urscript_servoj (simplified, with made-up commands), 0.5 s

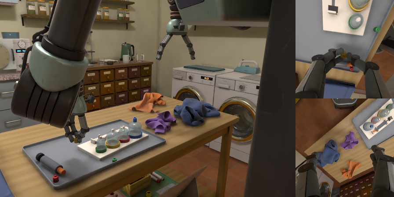R joints 61 -22 47 -11 -110 -74, 642 -27 342, 0 0 -100, 0 100 0, 126, tips 0 -75 146, 12 74 147, -12 74 147. L joints 2 23 95 23 -96 46, 430 366 93, 0 0 -100, -71 -70 0, 6, tips 0 12 144, 12 -10 146, -12 -12 146. Torso joints 886. Base. Camera -309 260 429, 95 -17 -27, -17 -99 2
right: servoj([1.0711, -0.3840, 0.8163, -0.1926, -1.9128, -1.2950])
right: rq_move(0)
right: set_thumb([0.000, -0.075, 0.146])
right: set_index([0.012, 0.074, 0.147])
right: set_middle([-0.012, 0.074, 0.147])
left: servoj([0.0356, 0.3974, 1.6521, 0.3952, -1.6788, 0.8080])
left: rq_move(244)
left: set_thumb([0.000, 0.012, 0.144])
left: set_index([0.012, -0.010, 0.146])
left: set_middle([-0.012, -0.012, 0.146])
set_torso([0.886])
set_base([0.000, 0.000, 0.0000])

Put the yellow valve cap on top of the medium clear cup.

right: servoj([1.0694, -0.3856, 0.8198, -0.1945, -1.9144, -1.2948])
left: servoj([0.2245, 0.0832, 1.5912, 0.0810, -1.8150, 0.7784])
left: rq_move(255)
left: set_thumb([0.000, 0.005, 0.142])
left: set_index([0.012, -0.006, 0.144])
left: set_middle([-0.012, -0.006, 0.144])
